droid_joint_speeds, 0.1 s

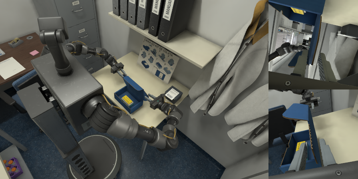R joints 42 39 -56 77 -50 37 26, 528 -135 171, 1 97 -23, 100 -1 0, 29. L joints 50 43 -74 77 -34 46 34, 529 156 170, -1 -98 -22, 100 -1 0, 24. Torso joints 856. Base. Camera -83 -571 1138, 46 44 -77, 74 -67 5

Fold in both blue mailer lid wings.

[0.02, -0.01, -0.01, -0.04, -0.02, 0.02, 0.00, 0.75, 0.01, -0.01, 0.00, -0.01, -0.01, 0.00, 0.01, 0.79, 0.000, 0.000, 0.000, 0.00]
